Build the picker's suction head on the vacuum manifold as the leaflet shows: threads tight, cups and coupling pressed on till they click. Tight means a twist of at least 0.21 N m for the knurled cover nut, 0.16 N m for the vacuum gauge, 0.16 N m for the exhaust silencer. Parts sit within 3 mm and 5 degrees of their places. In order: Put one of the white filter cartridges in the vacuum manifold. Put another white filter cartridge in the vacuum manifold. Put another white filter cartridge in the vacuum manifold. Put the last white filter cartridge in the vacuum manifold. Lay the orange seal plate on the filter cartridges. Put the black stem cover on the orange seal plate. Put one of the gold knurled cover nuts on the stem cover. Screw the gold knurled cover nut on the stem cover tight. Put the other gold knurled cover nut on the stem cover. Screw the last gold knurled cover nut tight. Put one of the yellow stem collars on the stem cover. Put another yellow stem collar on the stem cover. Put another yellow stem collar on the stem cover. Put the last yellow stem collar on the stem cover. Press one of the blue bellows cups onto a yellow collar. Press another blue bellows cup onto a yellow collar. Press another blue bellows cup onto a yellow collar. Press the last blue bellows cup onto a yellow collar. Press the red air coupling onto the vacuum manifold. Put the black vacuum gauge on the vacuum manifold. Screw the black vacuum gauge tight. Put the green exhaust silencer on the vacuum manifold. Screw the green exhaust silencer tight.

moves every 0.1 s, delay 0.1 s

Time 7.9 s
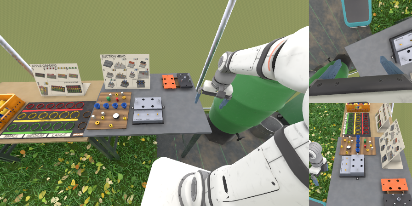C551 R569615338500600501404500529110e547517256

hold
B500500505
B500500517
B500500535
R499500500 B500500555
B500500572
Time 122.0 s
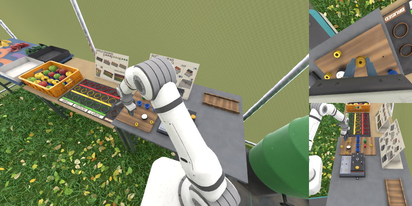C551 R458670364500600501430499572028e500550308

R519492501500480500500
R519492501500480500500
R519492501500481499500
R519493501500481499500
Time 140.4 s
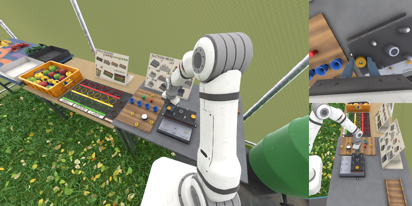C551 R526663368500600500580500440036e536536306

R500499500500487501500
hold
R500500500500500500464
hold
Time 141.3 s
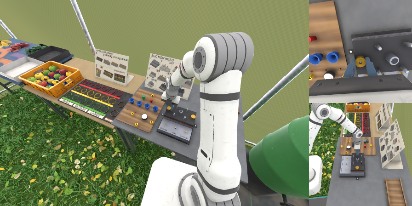C551 R526662368500600500591501458027e536535306

R500500500500522500500
R500500500500541500500
R500500500500552500500
R500500500500555499500
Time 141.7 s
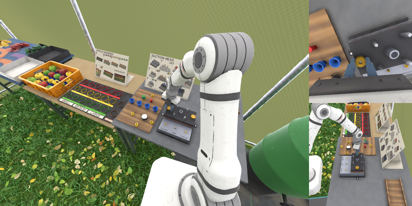C551 R526662368499600501574501433027e536535306

R500500500500555499500
R500500500500555500500
R500500500500555500500
R500500500500555500500
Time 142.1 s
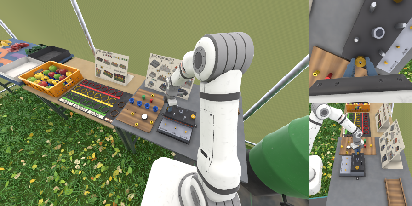C551 R526662368499600501505501400027e536535306

R500500500500554500500
R500500500500555500500
R500500499500555500500
R500500499500555500500
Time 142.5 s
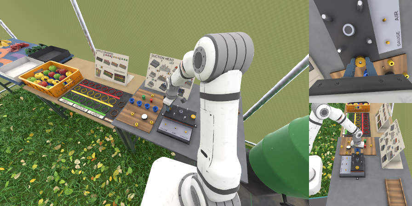C551 R526662368500600501433501425027e536535306

R500500499499555500500
R500500499499555500500
R500500499500555500500
R500500499500555500500
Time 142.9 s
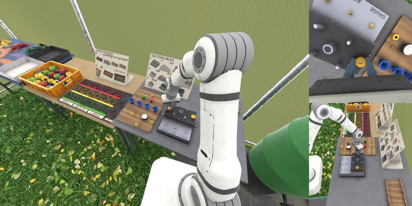C551 R526663368500600501400500495027e536535306

R499500499500555500500
R499500499500555500500
R499500499500554501500
R499500499500554501500
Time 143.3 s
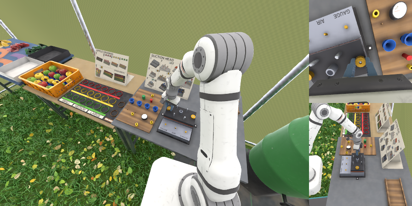C551 R526663368500600501426500567027e536535306

R499500499500555500500
R499500499500555500500
R499500500500555501500
R499500500500555500500
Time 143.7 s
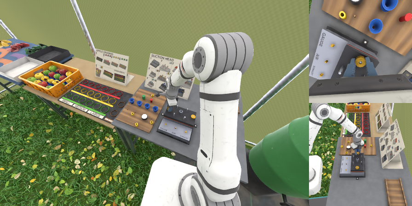C551 R526663368500600501494499600027e536535306

R499500500500555500500
R499500500500555500500
R499500500500555500500
R499500500500551500500
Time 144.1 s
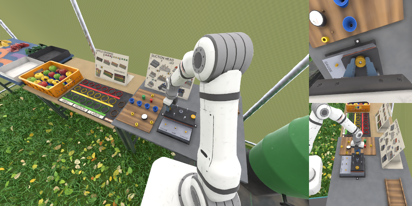C551 R526663368500600500566500575027e536536306

R499500500500533500500
R499500500500514500500
hold
hold
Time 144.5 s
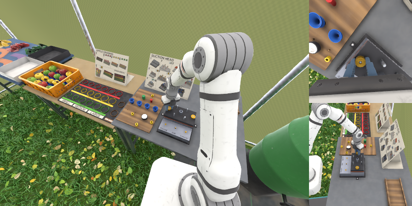C551 R526663368500600500594500534027e536536306

R499500500500499500514
R499500500500499500509
hold
hold
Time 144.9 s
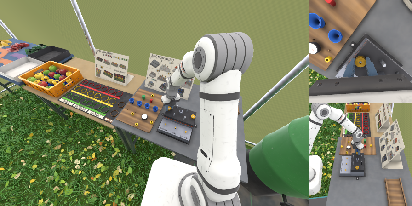C551 R526663368500600500594500534033e536536306

R500500500500496500500
R500500500500478500500
R500500500500458500500
R500500500500448500500
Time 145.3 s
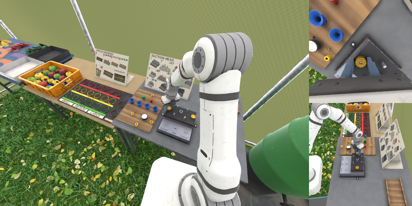C551 R526663368500600500589500545036e536536306

R500500500500446500500
R500500500500445501500
R500500500500445501500
R501499500500445500500
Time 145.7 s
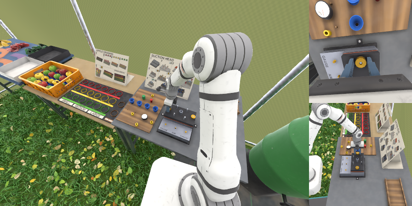C551 R526663368500600501533500594036e536536306

R500499500500445500500
R500500500500445500500
R500500500500445500500
R500500500500445500500
